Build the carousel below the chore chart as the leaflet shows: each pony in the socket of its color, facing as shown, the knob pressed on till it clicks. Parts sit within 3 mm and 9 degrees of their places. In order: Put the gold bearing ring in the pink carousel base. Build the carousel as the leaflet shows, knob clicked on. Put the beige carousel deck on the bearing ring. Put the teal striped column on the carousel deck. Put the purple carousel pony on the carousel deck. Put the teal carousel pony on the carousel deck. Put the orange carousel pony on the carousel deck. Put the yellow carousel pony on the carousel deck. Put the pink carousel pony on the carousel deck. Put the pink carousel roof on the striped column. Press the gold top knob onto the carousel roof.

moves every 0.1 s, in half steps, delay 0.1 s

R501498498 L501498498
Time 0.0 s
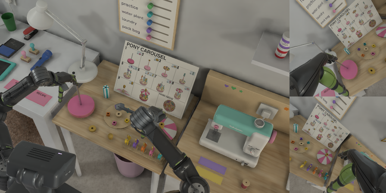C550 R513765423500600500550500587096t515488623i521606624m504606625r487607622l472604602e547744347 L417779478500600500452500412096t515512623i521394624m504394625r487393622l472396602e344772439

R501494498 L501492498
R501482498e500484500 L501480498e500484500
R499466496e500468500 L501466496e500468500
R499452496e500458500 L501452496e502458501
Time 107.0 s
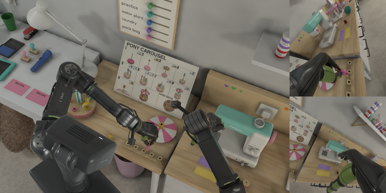C550 R561740399500600500572500569096t515488623i521606624m504606625r487607622l472604602e571719316 L511812431500600500401500488000t515461625i516445626m506457567r490459560l479459554e425735464

L380490552500454500500e374512484
L380488550502454501500
L380488550501454502500
L380488552499454502500
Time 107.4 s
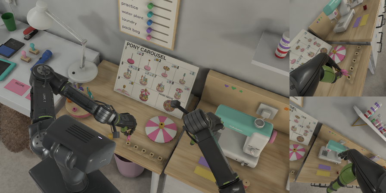C550 R560740400500600500572500569096t515488623i521606624m504606625r487607622l472604602e571719316 L486810443501600500410501456000t515461625i516445626m506457567r490459560l479459554e396738461

L380490550499454502500
L380490550501454502500
L382488551501454502500
L380488552499452502500e402534394
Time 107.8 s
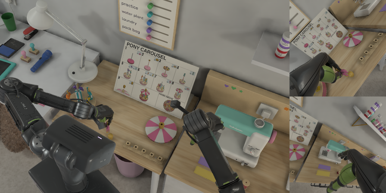C550 R560740400500600500572500569096t515488623i521606624m504606625r487607622l472604602e571719316 L460807454501600500431501427000t515461625i516445626m506457567r490459560l479459554e368743445

L380488552499452502500e421530395
L385488556500454500500e443522406
L393490564501454502500e461516429
L410490579501452502500e486512469
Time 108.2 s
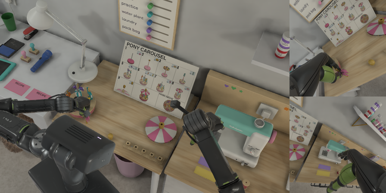C550 R560740399500600500572500569096t515488623i521606624m504606625r487607622l472604602e572719317 L433805466501600500461500408000t515461625i516445626m506457567r490459560l479459554e350749422

L432490587501454502500e501506504
L459492574500466500500
L479494552502480501500
L493494525501490502500
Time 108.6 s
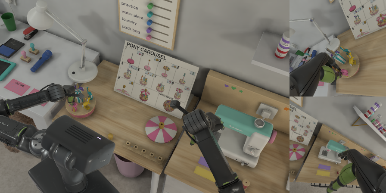C550 R560740399500600500572500569096t515488623i521606624m504606625r487607622l472604602e571719317 L417804483500600500493500400000t515461625i516445626m506457567r490459560l479459554e349751420

hold
hold
hold
hold
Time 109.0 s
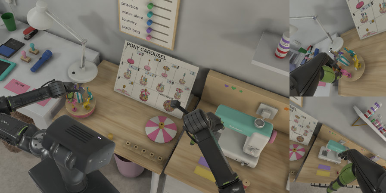C550 R560740399500600500572500569096t515488623i521606624m504606625r487607622l472604602e572719316 L416803486500600500497500400000t515461625i516445626m506457567r490459560l479459554e350750422

hold
L503498497
hold
L503498497
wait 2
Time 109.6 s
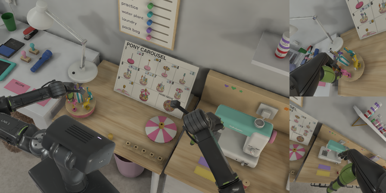C550 R560740399500600500572500569096t515488623i521606624m504606625r487607622l472604602e572719316 L417804486499600500497500400000t515461625i516445626m506457567r490459560l479459554e350750422

hold
L499502498507498498500
L499506498512498495500
L497508495512498495500
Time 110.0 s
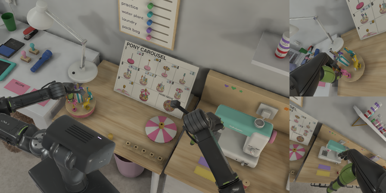C550 R560740400500600500572500569096t515488623i521606624m504606625r487607622l472604602e572719316 L417804486501600503498503400000t515461625i516445626m506457567r490459560l479459554e350750421

L497508495512496495500
hold
L501500498
hold
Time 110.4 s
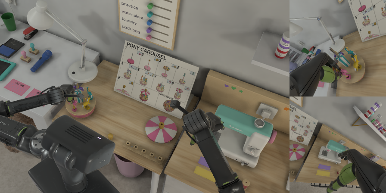C550 R560740399500600500572500569096t515488623i521606624m504606625r487607622l472604602e572719316 L416806486503599510500510400000t515461625i516445626m506457567r490459560l479459554e348751418

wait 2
L501500498
L501502496
L501502496
L501502498
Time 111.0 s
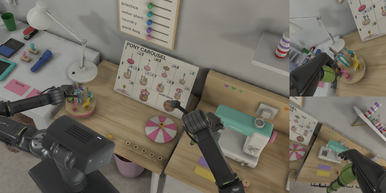C550 R560740399500600500572500569096t515488623i521606624m504606625r487607622l472604602e571719317 L416807486503599509500509400000t515461625i516445626m506457567r490459560l479459554e348751418

hold
L501500498
L501500498
L501502498
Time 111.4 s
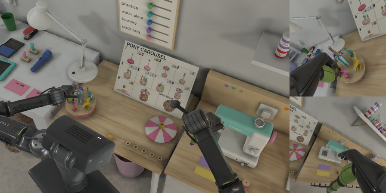C550 R560740399500600500572500569096t515488623i521606624m504606625r487607622l472604602e571719317 L416807486503600509500509400000t515461625i516445626m506457567r490459560l479459554e348751419

L501504498
L501504498
L501504498
L501506498
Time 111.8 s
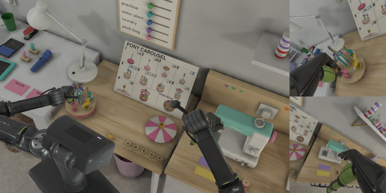C550 R560740399500600500572500569096t515488623i521606624m504606625r487607622l472604602e572719316 L416809486503600509500509400000t515461625i516445626m506457567r490459560l479459554e348751419

L501506498
L501506498
hold
hold
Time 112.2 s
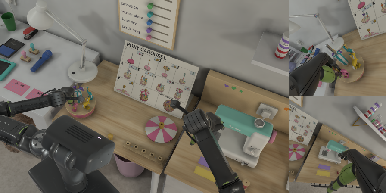C550 R560740399500600500572500569096t515488623i521606624m504606625r487607622l472604602e572719316 L416810486503600509500509400000t515461625i516445626m506457567r490459560l479459554e349751419

hold
Lt501496499i501504499
Lt501500500i500501500
Lt500502500i500498500
Lt500504500i500496500
Lt500510499i499488499m500500502r500500502l500501501
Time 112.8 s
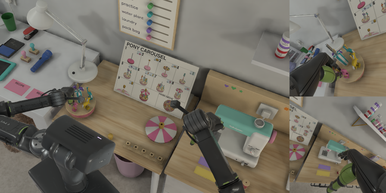C550 R560740399500600500572500569096t515488623i521606624m504606625r487607622l472604602e572719316 L416810486503600509500509400000t515462625i516444627m506457567r490459560l479459554e349751419

Lt500519499i499480498l500501502
Lt500516500i499484499m500500502r499499503
Li499491500m500500502r499500503l500500502
Lt500503500m500500505l500500502
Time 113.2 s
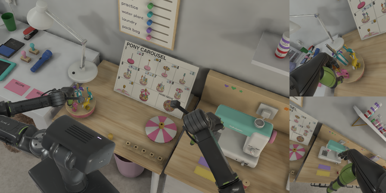C550 R560740399500600500572500569096t515488623i521606624m504606625r487607622l472604602e572719316 L416810486503600509500509400021t515478624i515427625m506457568r490459562l479460556e349751419

Lm500500505r500500502
Li500501500r500500502l500500502
hold
L501486498498500499500r500501501
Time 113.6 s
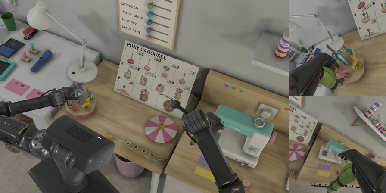C550 R560740399500600500572500569096t515488623i521606624m504606625r487607622l472604602e572719316 L416810486503600509500509400025t515481624i515425626m506457573r490459565l478460558e349751419

L501468498494500500500r500501501
L502454499491500502500
L502444501489502501500e503504505
L519452491490508497500l501501501
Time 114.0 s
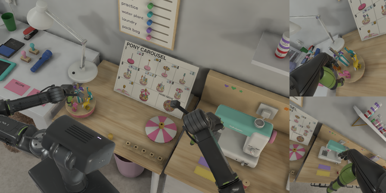C550 R560740399500600500572500569096t515488623i521606624m504606625r487607622l472604602e571719317 L416805486503600506500506400025t515481624i515425626m506457574r490460566l478460559e349750419

L549476474493516496500
L578498457495528495500
L599510448496536491500
L610516447497538489500
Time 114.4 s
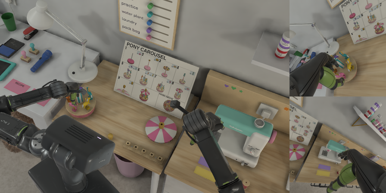C550 R560740399500600500572500569096t515488623i521606624m504606625r487607622l472604602e572719316 L429799479507600499484500401025t515481624i515425626m506457574r490460566l479461560e352749426

L617520453495540488500
L619520466495540488500
L621518481494538490500
L624518493492540490500
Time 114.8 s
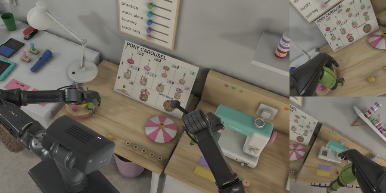C550 R560740399500600500572500569096t515488623i521606624m504606625r487607622l472604602e571719317 L451803471513599493459499409025t515481624i515425626m506457574r490460566l479461560e360745437

Re501500498 L627518500492540490500e599472577
L626518501492538490500
L626516503494538490500
L626518503494538490500
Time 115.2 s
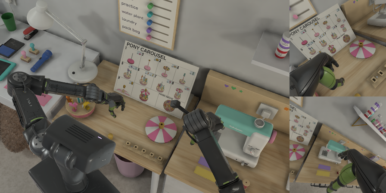C550 R561740400500600500572500569096t515488623i521606624m504606625r487607622l472604602e571719317 L479808470516597483433497426025t515481624i515425626m506457574r490460566l479461560e382739455

L626516503492538490500
L624516501492538490500
L618516499494536490500
L598512498496528493500
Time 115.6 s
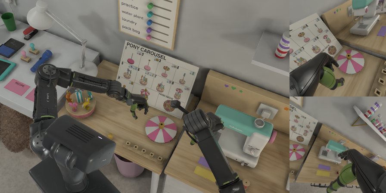C550 R561740400500600500572500569096t515488623i521606624m504606625r487607622l472604602e571719316 L506813470515595472414498449025t515481624i515425626m506457574r490460566l479461560e408738463

L568506494495520495500
L536502495497512495500
L513500497
hold
